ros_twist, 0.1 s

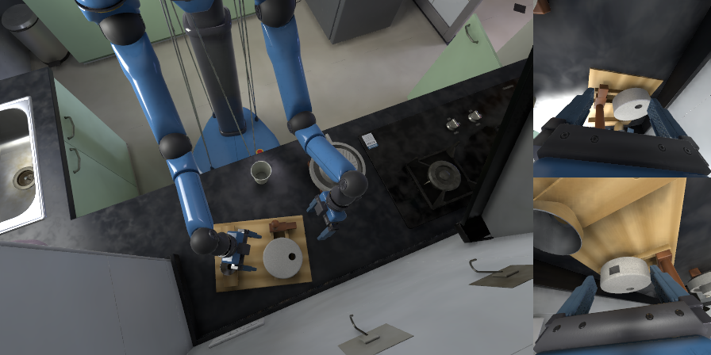R 722 39 98, 18 54 -82, -95 31 0, 94. L 665 263 127, 27 -36 -89, 96 9 26, 94. Base. Camera 786 73 1036, -32 5 -95, 17 99 0

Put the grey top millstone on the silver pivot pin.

right_twist: {linear: {x: 0.000, y: 0.000, z: 0.000}, angular: {x: 0.00, y: 0.00, z: 0.00}}
right_gripper: {position: 0.094}
left_twist: {linear: {x: 0.117, y: -0.069, z: -0.054}, angular: {x: -0.54, y: 0.47, z: 0.31}}
left_gripper: {position: 0.094}
cmd_vel: {linear: {x: 0.000, y: 0.000}, angular: {z: 0.00}}
